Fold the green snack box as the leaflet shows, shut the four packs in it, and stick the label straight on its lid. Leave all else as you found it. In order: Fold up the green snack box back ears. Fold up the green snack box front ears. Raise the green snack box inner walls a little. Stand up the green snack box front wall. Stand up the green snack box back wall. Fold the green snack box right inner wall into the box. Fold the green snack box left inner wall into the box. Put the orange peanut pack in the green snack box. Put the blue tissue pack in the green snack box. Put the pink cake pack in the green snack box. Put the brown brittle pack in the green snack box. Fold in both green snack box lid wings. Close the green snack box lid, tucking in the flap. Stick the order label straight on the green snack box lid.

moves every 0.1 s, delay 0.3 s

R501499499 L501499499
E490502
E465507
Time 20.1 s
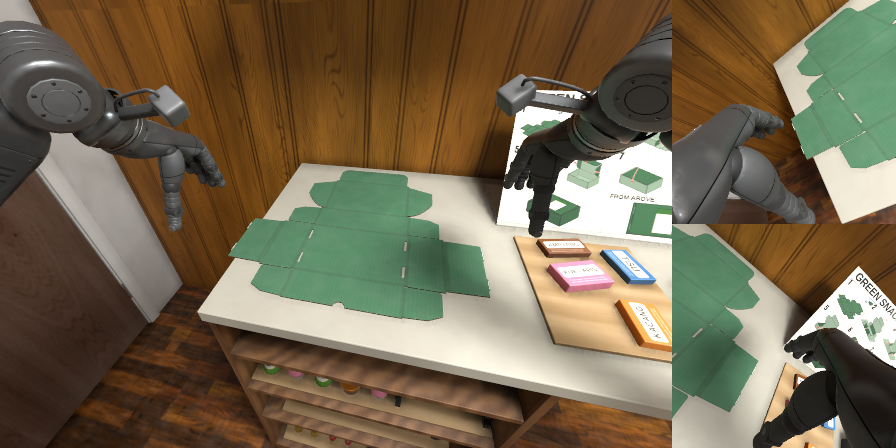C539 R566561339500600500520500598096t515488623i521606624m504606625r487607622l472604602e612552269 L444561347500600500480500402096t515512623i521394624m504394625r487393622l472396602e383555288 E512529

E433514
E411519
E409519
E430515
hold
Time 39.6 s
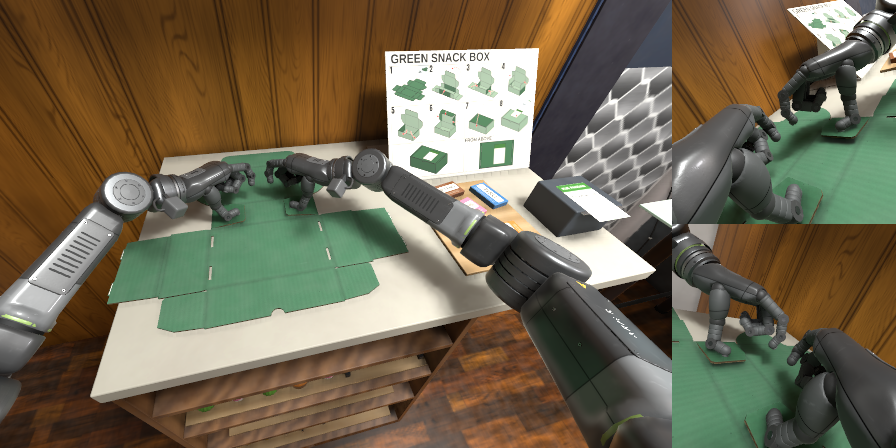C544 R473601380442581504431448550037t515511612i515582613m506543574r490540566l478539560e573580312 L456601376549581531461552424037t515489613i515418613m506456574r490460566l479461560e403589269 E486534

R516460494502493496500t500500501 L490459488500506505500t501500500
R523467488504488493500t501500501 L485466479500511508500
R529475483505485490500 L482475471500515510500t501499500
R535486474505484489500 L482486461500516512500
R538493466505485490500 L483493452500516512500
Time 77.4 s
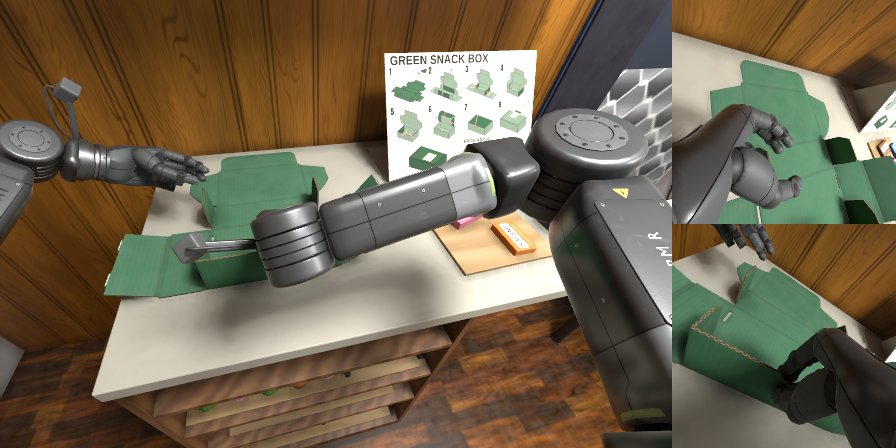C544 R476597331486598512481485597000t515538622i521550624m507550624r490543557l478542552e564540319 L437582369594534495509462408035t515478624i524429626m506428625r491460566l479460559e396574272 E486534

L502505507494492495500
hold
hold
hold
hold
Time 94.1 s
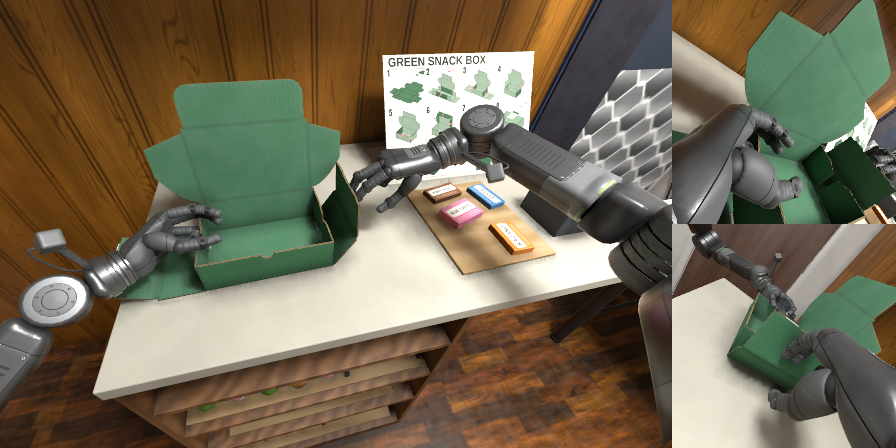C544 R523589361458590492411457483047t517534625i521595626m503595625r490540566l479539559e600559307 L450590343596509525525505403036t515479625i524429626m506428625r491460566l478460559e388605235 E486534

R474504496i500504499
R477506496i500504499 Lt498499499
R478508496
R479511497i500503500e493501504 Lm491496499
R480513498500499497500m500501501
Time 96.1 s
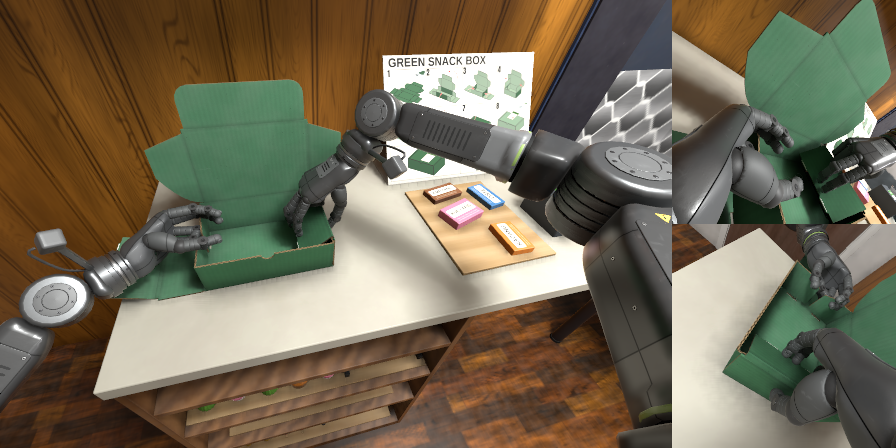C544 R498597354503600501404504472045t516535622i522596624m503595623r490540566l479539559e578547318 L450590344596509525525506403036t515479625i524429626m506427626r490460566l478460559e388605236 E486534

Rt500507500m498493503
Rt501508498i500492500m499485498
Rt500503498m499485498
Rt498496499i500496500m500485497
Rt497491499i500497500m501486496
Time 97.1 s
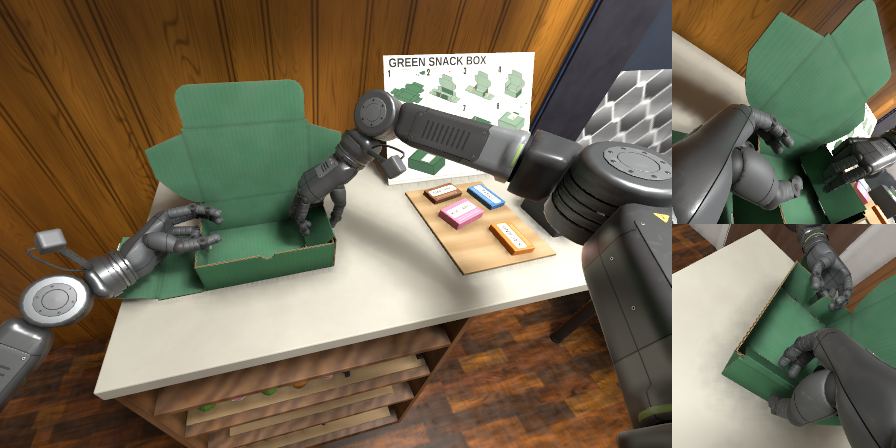C544 R497597354503600501404503472034t514528624i521581626m503572623r490540566l479539559e578547318 L450590344596509525525505403035t515478624i524429626m506428626r490460566l478460559e388605235 E486534

Rt501505500m500487493
Rt501507499 Lm493495500
Rt504521495i501489500m500488494
Rt506531488i502490500m501488493
Ri501485498 Lt498499499
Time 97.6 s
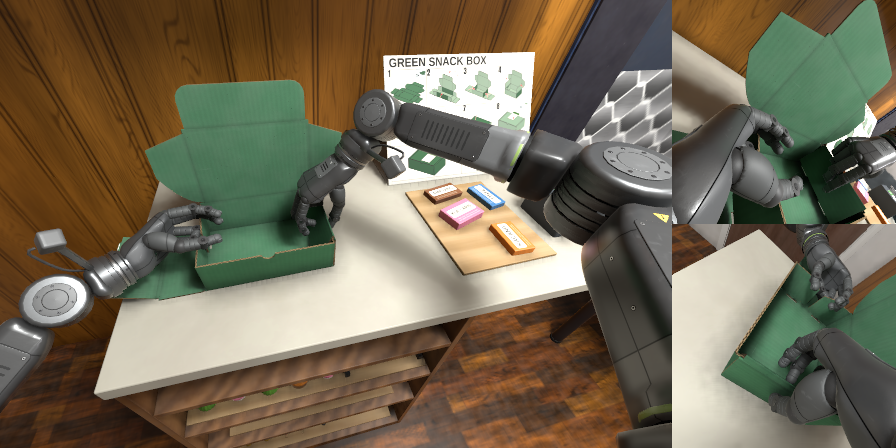C544 R497597354503600501404503472026t514531625i521580626m504562620r490540566l479539559e578547318 L450590343596509525525505403035t515478625i524429626m506429625r490460566l478460559e388605236 E486534

Ri500485496m501486492
Rt504524490i499485496 Lm493494500
Ri499486495m500484491 Lt499500499
Ri499486495
Rm501485492
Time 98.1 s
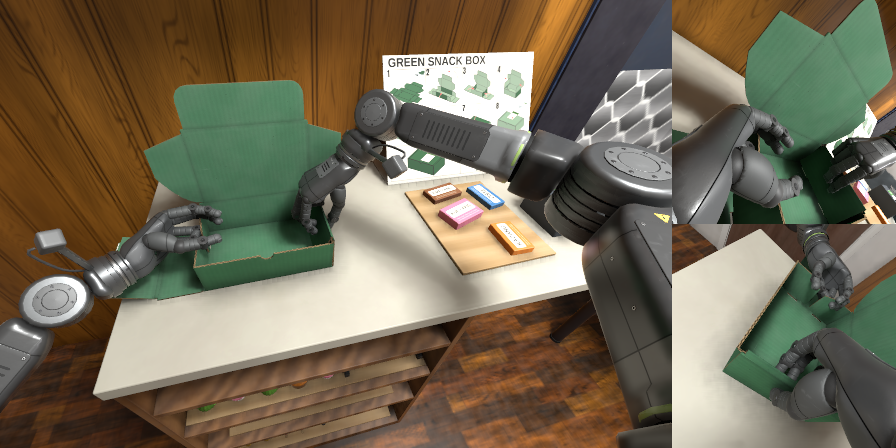C544 R498597354503600501404503472013t516537624i522566625m505564620r490540566l479539559e578547318 L450590343596509525525505403034t515478625i524429626m506429625r490460566l478460559e388605235 E486534

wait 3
Lt498501501m492493501
R498503504
Lt498501501
hold
hold
Rt500513496i501499500m502505505r500500499 Lr500500499
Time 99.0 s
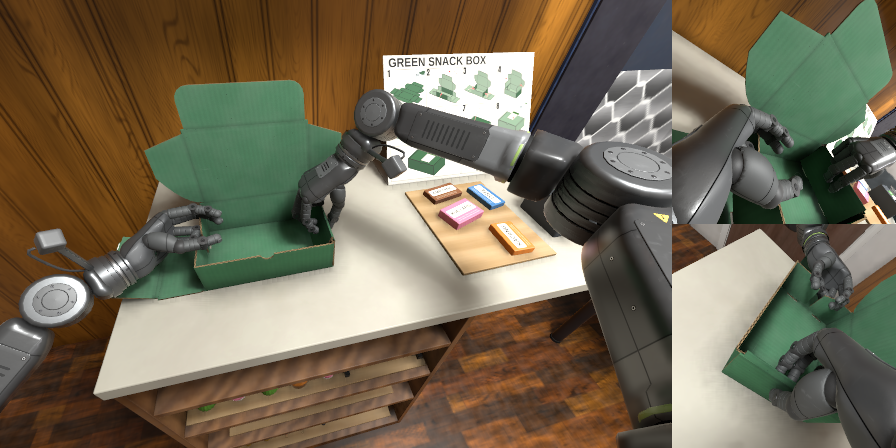C544 R497597354503600501404503472012t516536625i522563624m504562619r490540566l479539559e578547318 L450590344596509525525505403035t515478625i524429626m506428626r490460566l478460559e388605235 E486534

Rt502526489i500493498m502499503r500500497l500500498
Rt504536482i499487496m501494501 Lt499500499
Rt503534482i498484494m500490496r500500497l501500497
Rt503533483i498483494m500488495r500500497
Rl501501498
R497503502499500503500r500500497l500500498 Lm493495500r500500501
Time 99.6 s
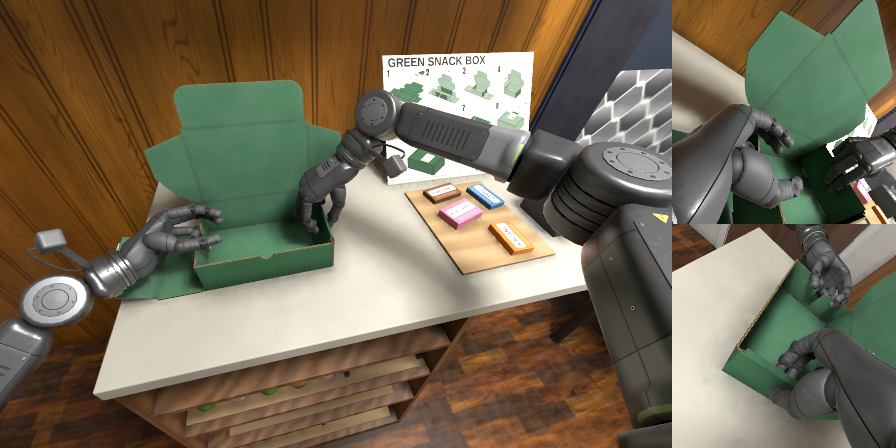C544 R498597355503600501404504472012t517538624i524564624m506564623r490540563l478540558e578547318 L450590344596509525525505403036t515479625i524429626m506428626r490460566l478460559e388605236 E486534

R498503503497500508500m499488495l500500498
R499504503496500513500i497485495r500501497l500500498
R500504503495500515500
R499504503496500513500t503531484i497484494m500488494r500501498l500501498
hold
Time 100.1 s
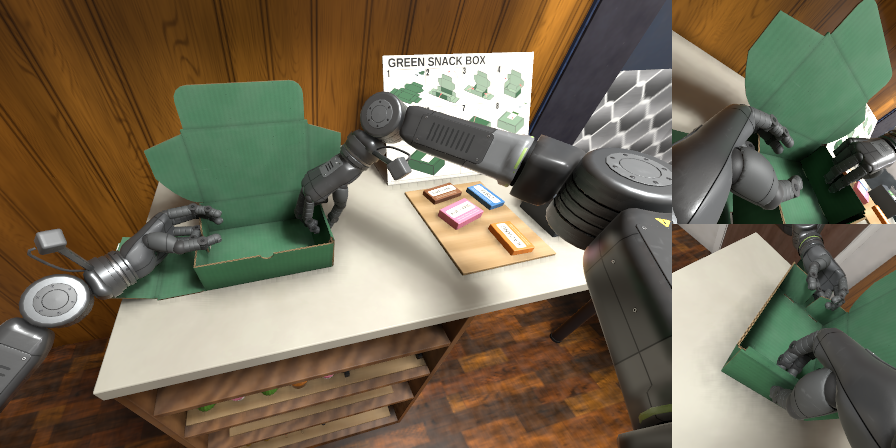C544 R498597355497600499404497473010t517539624i524563624m506563622r490540559l479540554e580549317 L450590344596509525525505403035t515478624i524429626m506428625r490460566l478460559e388605236 E486534

Rt504529485m500486493r500501499
hold
Rt503529486r500501499l500501499 Lt499501501m493495500
hold
hold
R497503502499500502500t503528486m499485492r499501499
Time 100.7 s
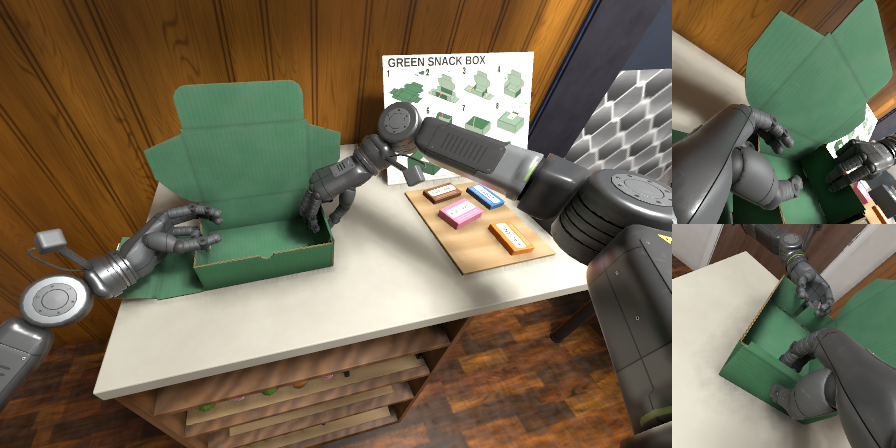C544 R498597355484599496405483473009t517540623i523564625m507564623r490542557l478541551e584555316 L450590344596509525525505403035t515478624i524429626m506428625r490460566l478460559e387605236 E486534

R499503502498500504500
R500503503498500505500 Lr500500499
R501503503498500504500
R501503503498500504500 Lt498500499
R502503503498500504500t503526488m498484491 Lm492494500
R501502503499500503500
hold
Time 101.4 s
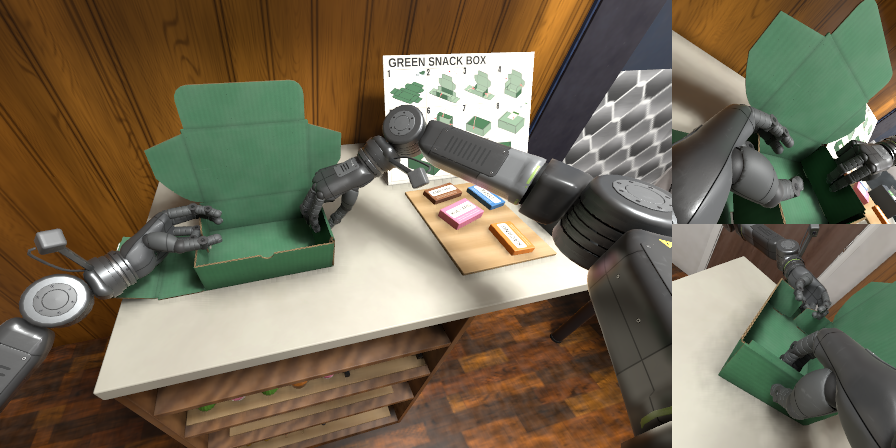C544 R499597355479598494406478473009t517541623i523565625m507564623r490543556l478542551e585556315 L450590344596509525525505403035t515479625i524429626m506428625r490460566l478460559e388605235 E486534

Rt504523489i498481493m500482490 Lr500499500
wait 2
R498502503501501494500t503518492i498485495m500486492e497489502 Lr500500501
R496503502503501487500t503515495i499486496m500487493
R495503502505501482500t503512496
R495505502505501482500t502512496i499487496m501488494
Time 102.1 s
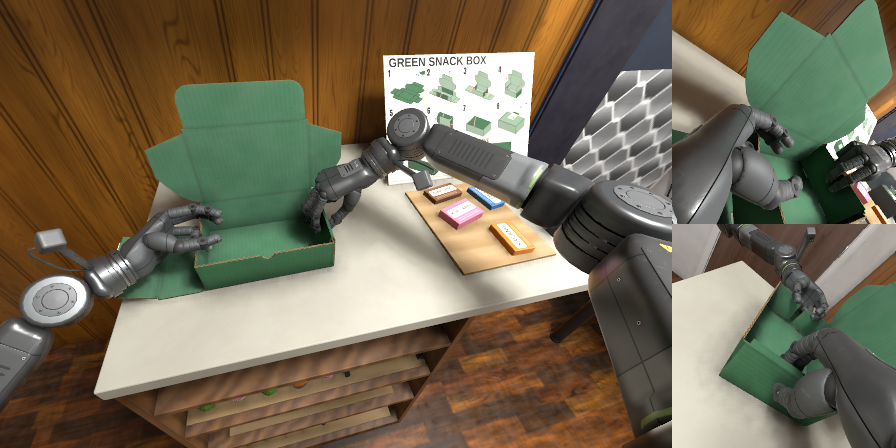C544 R499597355476597493407475473008t517543623i523565625m505565623r490543556l478542551e586558315 L450590344596509525525505403035t515478624i524429626m506428625r490459566l478460559e388605236 E486534

R496507502505501482500t502512495i498489496m501490495
R497509502504501483500i498490497m500492496
R497512502504500484500t501513495i499492497
R498514503503500486500i499493498m499494498e485488503
R499516503502500489500 Lm492494501
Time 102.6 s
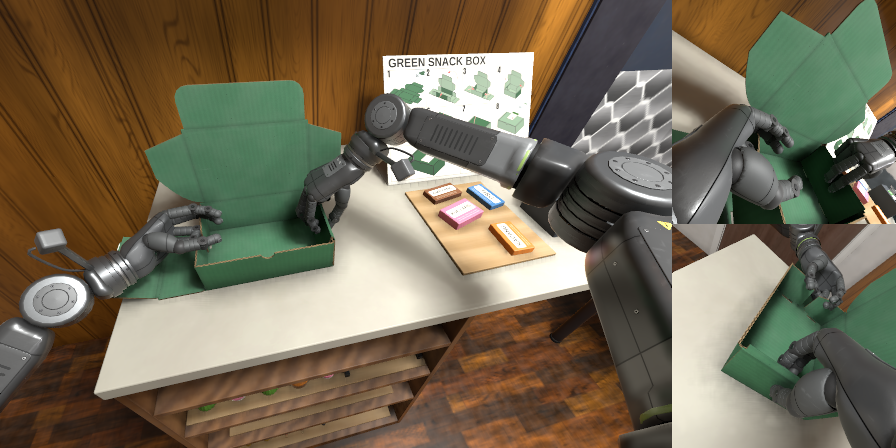C544 R499597355499600501404500473009t517540624i524564625m506564622r490543556l478542551e580549318 L450590344596509525525505403035t515478624i524429626m506428625r490460566l478460559e388605236 E486534

R500517503501500492500i499496499m500496499
R500517503501500494500
R500515502501500495500 Lt499501501m492495500
R500514502500500496500
Rt500517493m500502503 Lr500501500
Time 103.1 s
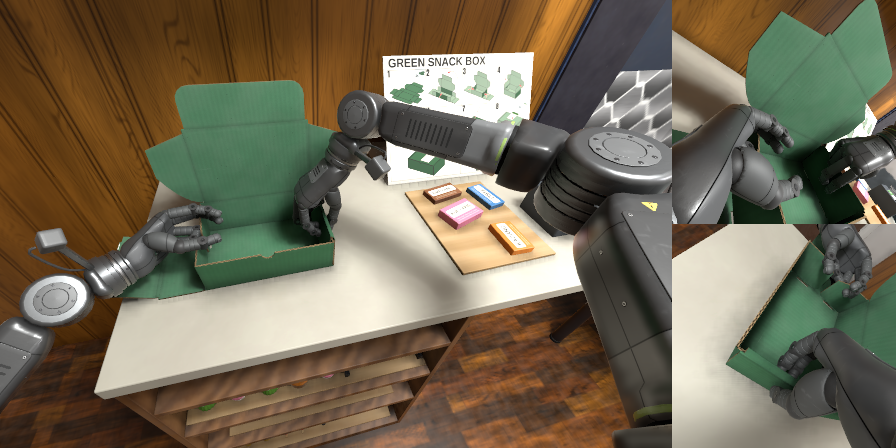C544 R498599356518598506405519474008t517539624i523562624m505561620r490543556l478542551e573544319 L450590344596509525525505403035t515478624i524429626m506427626r490460566l478460559e388605236 E486534

Lt499501500
Lm492496500
hold
hold
R501514502 Lr500500499
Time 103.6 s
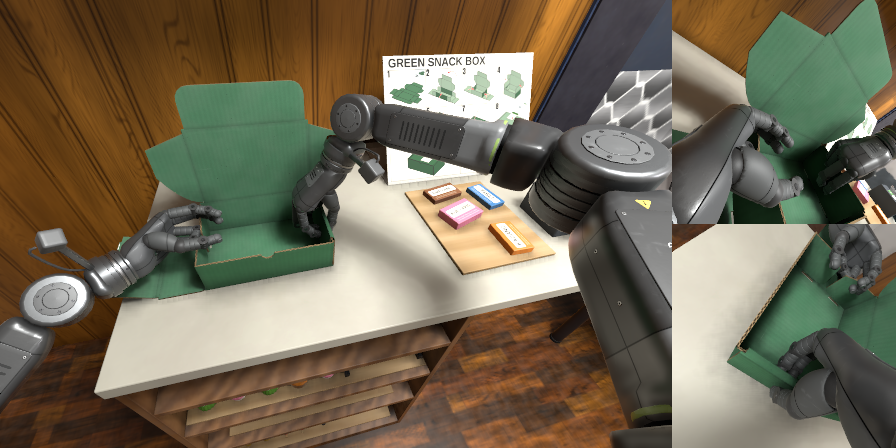C544 R498600356522597508406523474008t517539624i523561623m505562622r489543554l478542551e572543320 L450590344596509525525505403036t515479625i524429626m506428626r490460567l478460559e388605236 E486534

R501516502 Lt498501499
R502517502 Lr500499499
R502519503r500500502
R502521503
R503522503
hold
Lt498501500r500500501
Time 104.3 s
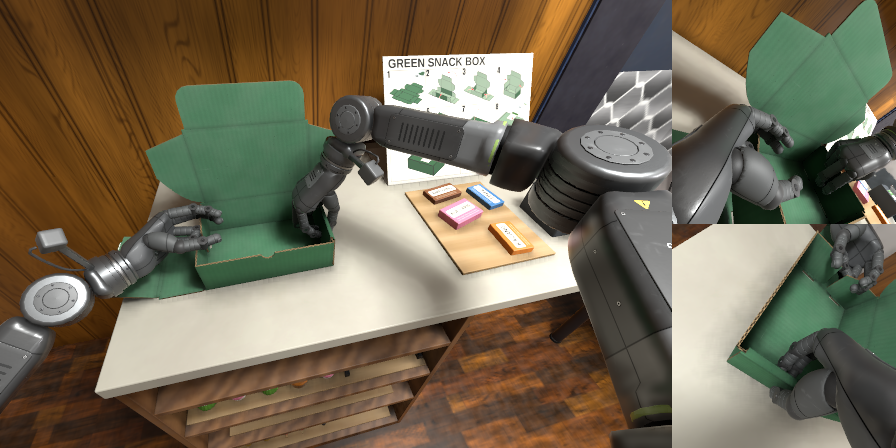C544 R498601356522597509406524474008t517539624i523560623m505563623r490543553l478542551e572544320 L450590344596509525525505403035t515478624i524429626m506428625r490460566l478460559e388605237 E486534

R503519502i500499500
hold
hold
hold
R504520502 Lr499500500
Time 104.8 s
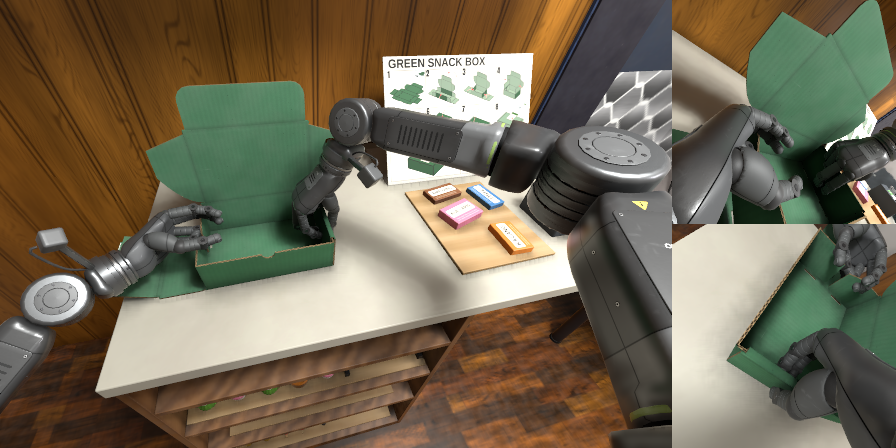C544 R498602357523597510407524474008t517538624i523559623m505563623r490543553l478542551e572544320 L450590344596509525525505403035t515478624i524429626m506428625r490460566l478460559e388605237 E486534

R505522503 Lt498501501
R505524503
R506525503
hold
Lm492496500
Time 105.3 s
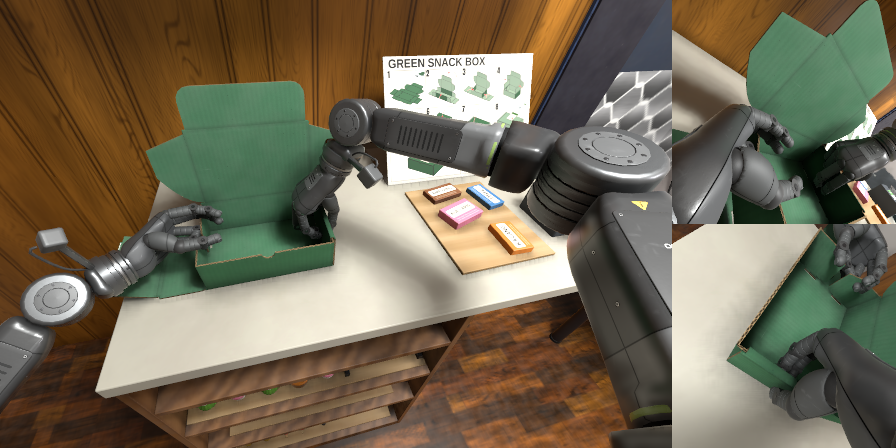C544 R498602357523597510407524474008t517538624i523559623m505563623r490543552l478542551e572544320 L450590344596509525525505403035t515478625i524429626m506428625r490460566l478460559e388605237 E486534

Lm492496499
Lt498500499r501500500
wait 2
Lm492494501
R500502504499500500500
hold
Lm492494501
Rt500516494i499495499m500499500
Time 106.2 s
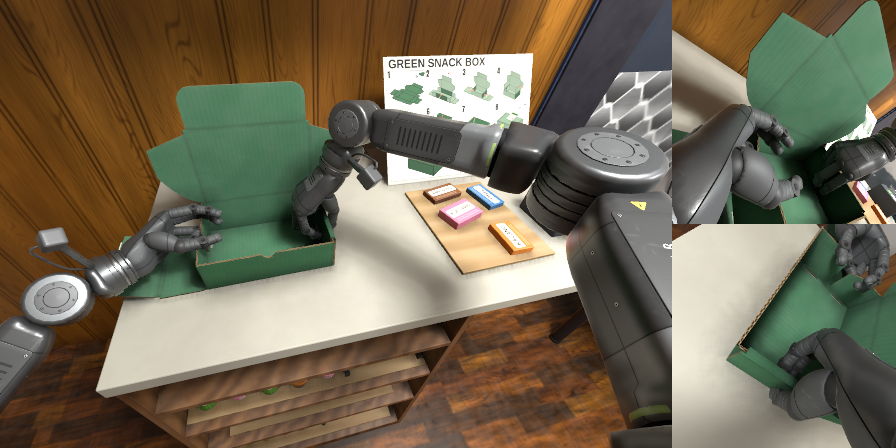C544 R498602357523597511407525474009t517537624i523559623m505563623r490542552l478542551e572544321 L450590345596509525524505403034t515478624i524429626m506429624r490460566l478460559e389606237 E486534

hold
R499501501500500500500 Lm493496500
Lt498502500r499500500
Rt499516494i500495498 Lm493497500
hold
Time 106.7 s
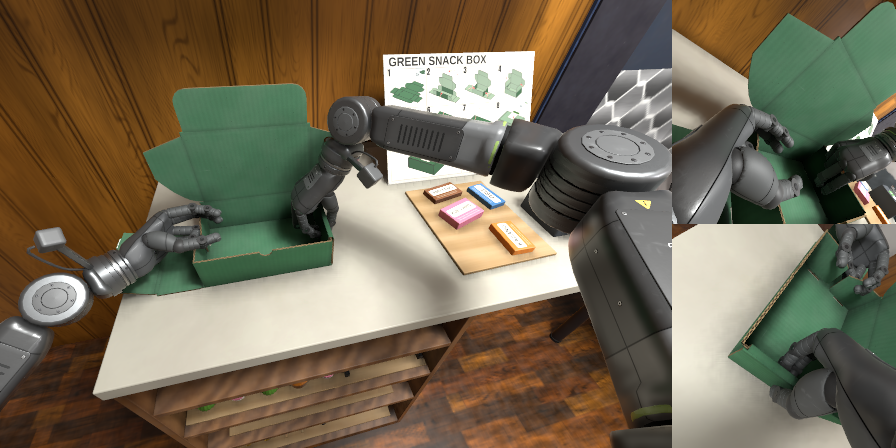C544 R498601356523597512407526473007t517540624i523560624m505562623r490543554l478542551e572543319 L450590344596509525525505403035t515477624i524429626m506427626r490460566l478460559e388605236 E486534

Rt499512496i500495499r500500501 L499520502t497505501i500498500m493495500
Rt500505499i499498500 L499510501494500497500t497511500i500492499m492489499
Rt500499500i499500500r500500501 L499500500495500498500t498512500i500492500m492488499
Ri500502500m500502500r500500501 L498497500496500498500t498510499m492488499
Rt500499499i500503500m500503500r499500500 Lt501503499m493492499
Rt500499499i500503500m500504500r499500500 Lt502498500m497495500
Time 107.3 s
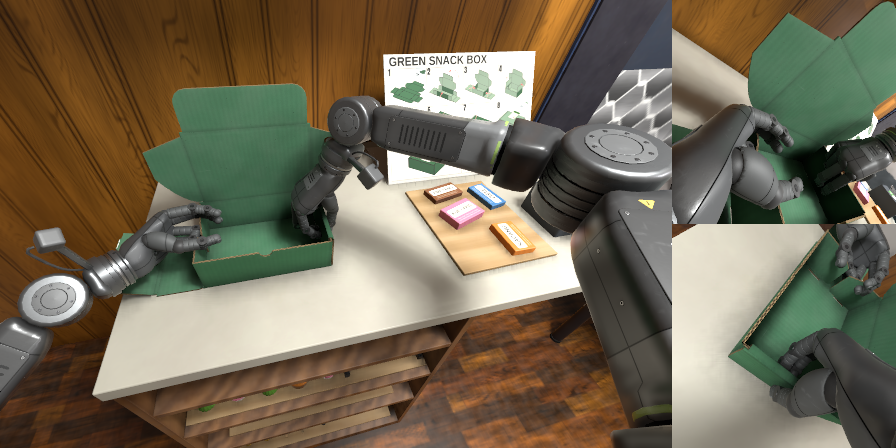C544 R498601355523596513407526473007t517540624i523561625m505562623r490543554l478542551e572543318 L450590343596509525525504403041t514481625i524426626m506425625r490460566l478460559e388605235 E486534

Rt500495499i500505500m500506500r500499501l500500501 Lt502496500m498497500r501500500
Rt498485500i501509501m500510502r501497503l501498503 Lm500498501
Ri501507501r501498505l501497504 Lm500499500
Ri501503501m501504502r500498509l501499503 L499505501498500499500m501501500
Rt499497500m501499501r500499509l501500502 L500504501m501502500
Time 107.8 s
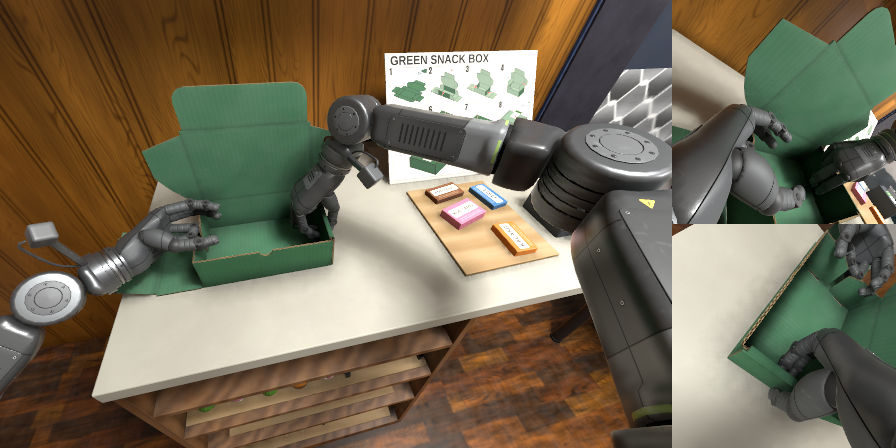C544 R498601355523596512407526473015t517536624i523565624m506566623r489543554l478542551e573543317 L450588342597509525525503403055t514488624i524420626m500416625r490460566l478460559e386603234 E486534

R502503500l501500502 Lm501502500
R505506500499501501500m500498500r500500507 L500496501m501502501
R508509499499501503500i500501500r500500507l500500502 L500484501m501502500r499500500
R509504498500502505500r500500508l500500502 L496475500501502502500m501502500
R505488497500502506500 L489473498505504506500m502502500
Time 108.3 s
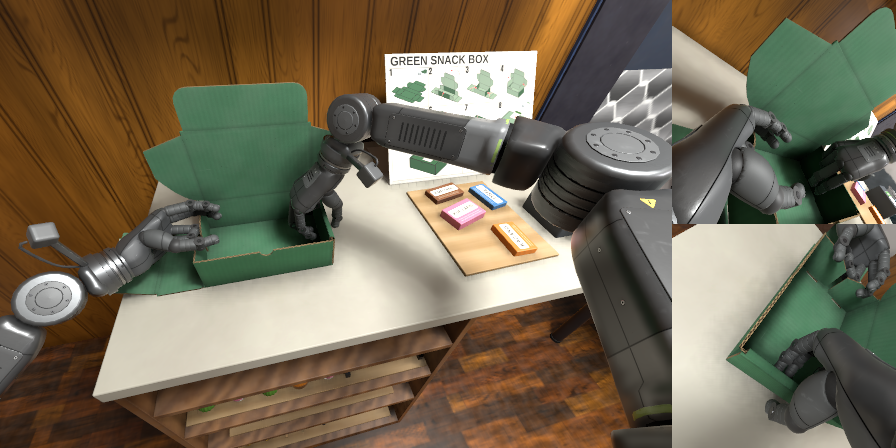C544 R498600355523596513407526473035t515522624i524571626m506572625r490540562l478540556e573542317 L450589342597508524524502403052t515486624i524420626m503418625r491460566l479460559e387603234 E486534

R501477498501503506500r500500501l500500502 L481479496508507510500m502501500
R496475498500503507500r500500499 L475487495510509512500
R489479497501503508500r500500498 L474493495511510513500
R482483495500503509500r500500498 L473495494512511514500
R475491494501503508500r500500497e494499502 L474494494512511514500
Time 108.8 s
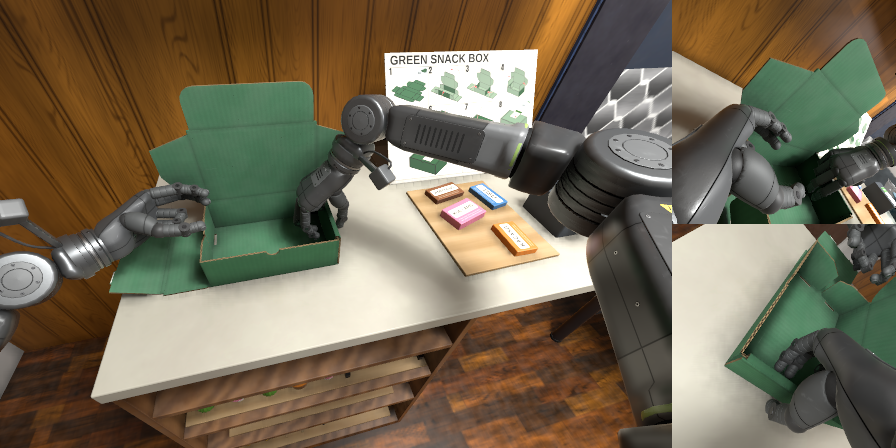C544 R499598354517598512405519476035t515522624i524572626m506571625r490540570l478539558e579543315 L446580341597514521520507402051t515486624i524420626m505421626r490460566l478460559e384599235 E486534

R471500493501503508500e491502503 L474493494511511514500
R471510493501502507500e489507504 L474494494511510514500
R475516493500502506500e490511504 L473493494512510514500
R483522495500502504500e493514503 L475495493512511514500
R490527496500501503500e494515503 L476496494512511514500
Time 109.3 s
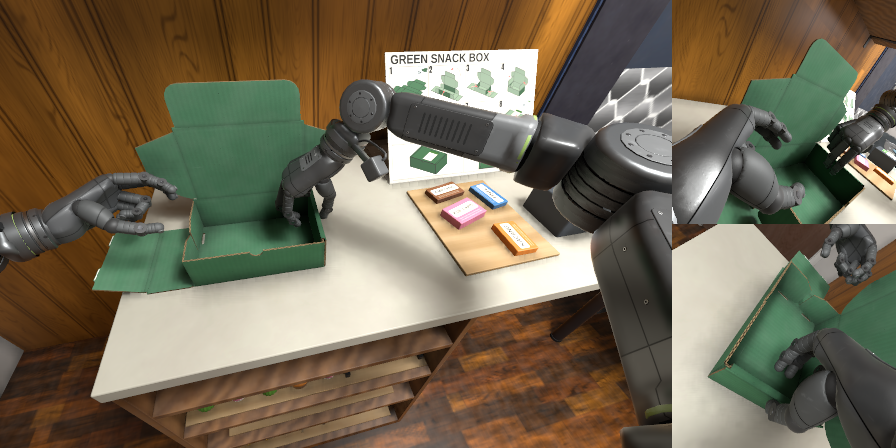C544 R492591353505599513402508481035t515522624i524572626m506571625r490540567l478540559e578542315 L435577339595531509501526403051t515486624i524420626m506421625r490460566l478460559e384597239 E486534

R495529498 L479497494511511514500
R498528498 L481500494511510514500
R500524499 L484502495511510515500
R501522499t500503500 L485505495512510515500
R502524499i500500501 L488507497511511514500
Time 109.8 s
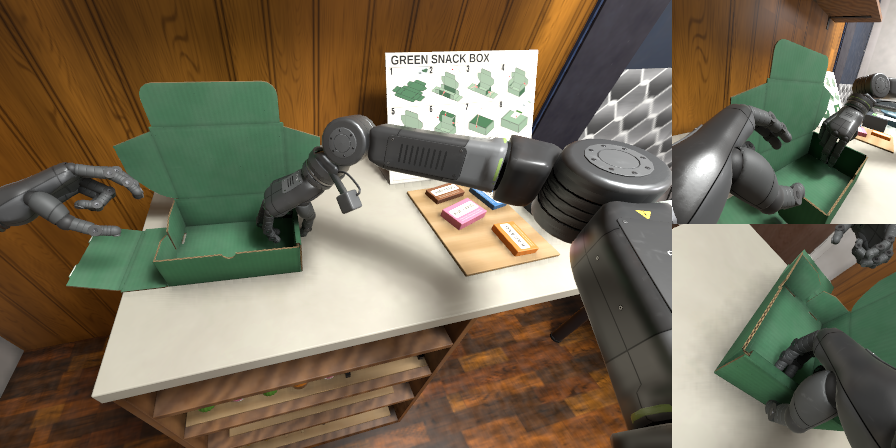C544 R482602350498599513401500483036t515521624i524572626m506571625r490541566l478540559e575548317 L421576336585553501474543413051t515486624i524420626m506421625r490460566l478460559e383591244 E486534

R503528500t501510498i500498500m500497499r500500499l501500499 L489510498511511514500
R504533500t502518497i500496500m500494498r500500497l501500497 L491511499511511514500
R505537500t503526494i500493499m500491497 L492513499512510514500
R505538500t503532492i499491499m500491497r500500497 L494514500511510514500
R500501503499500500500t504533492i499490499m499493498r500500497l500500498 L502497504495497495500
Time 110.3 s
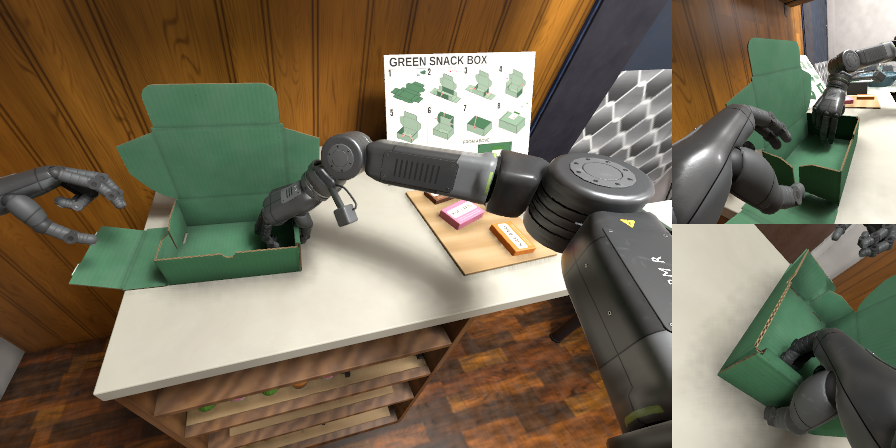C544 R480606351494599513401497484039t514516625i523567624m506571625r490540566l478540559e574552319 L413579334570571499450549429051t515486624i524420626m506421625r490460566l478460559e383586251 E486534

Rl501500498 L504492506491493490500
Rr500500497l501501498
Rt503529491i500492499m500497500r500500497l500501498
R502502497
Rt501521494i500498501m500500501r500500497l500500498
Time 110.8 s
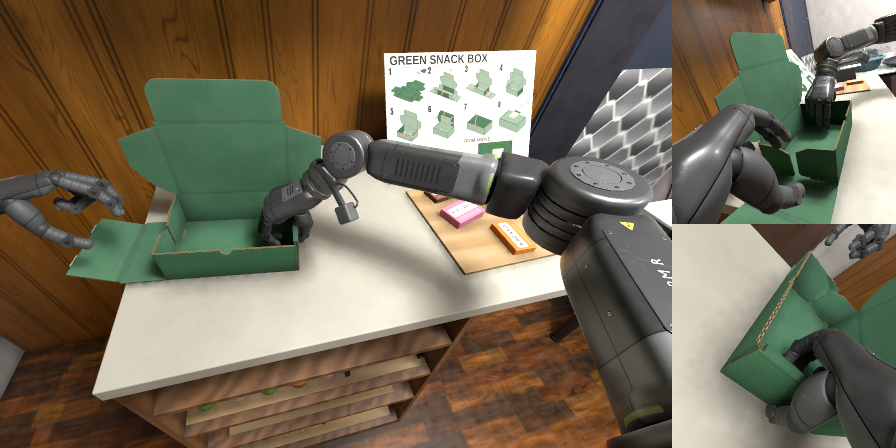C544 R480605351493599512401495484024t515522624i522563623m506559621r490542562l479540555e575553317 L412581334566575499444549433051t515486624i524420626m506421625r490460566l478460559e383585251 E486534

R501500498t501517495i501502501m500503501r500500498
R501496498499502499500t500512497i501505502m501506502r500499500l501500500
R502491498497505499500t500503500i502511503m501509503r500499502l500500503e499491500
R503485499495507498500t499497501i501513504m501510503r500498504l500499503e498487500
R505481499494508498500t498493501i501511502e500486499
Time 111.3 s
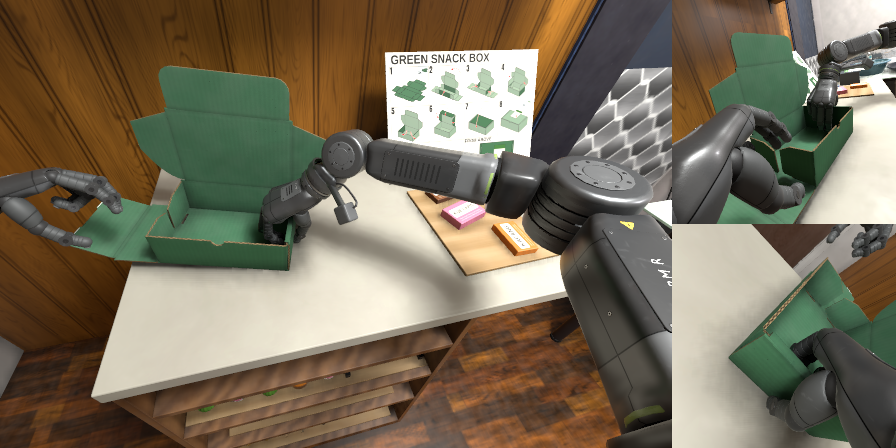C544 R480606351494599512401496484016t516527624i522556622m505558622r490544560l479541553e575552317 L412581333567575500444549433051t515486624i524420626m506421625r490460566l478460559e383585250 E486534

R506480499493508498500t498494501r500499503l500500502
R505481498493508498500t499497500i500501500r500499502l500500502
R503487499t500499500
Rt500501500r500499501l500500502
Rt500501500r500499501
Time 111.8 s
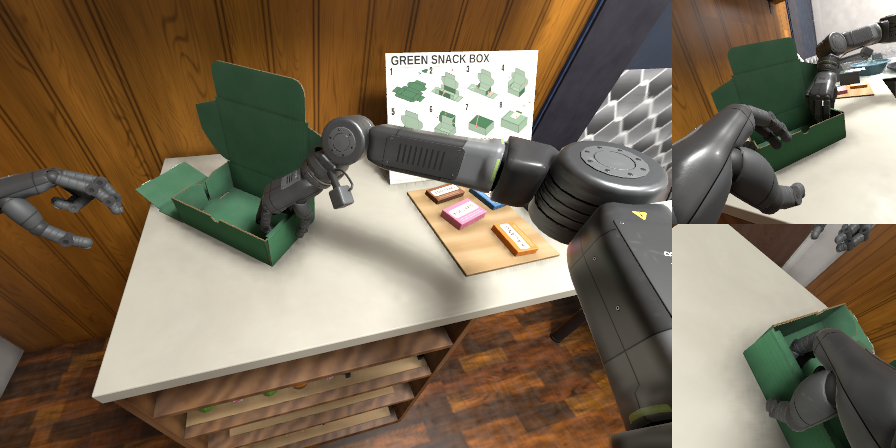C544 R481601350498600506400498493031t515524625i523570625m507569625r490542564l479540556e575547317 L412581333567575500444549433051t515486624i524420626m506421625r490460566l478460559e383585250 E486534

Rl500500501
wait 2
R502499499l501499501
R503498498
R504498497
R503498497
hold
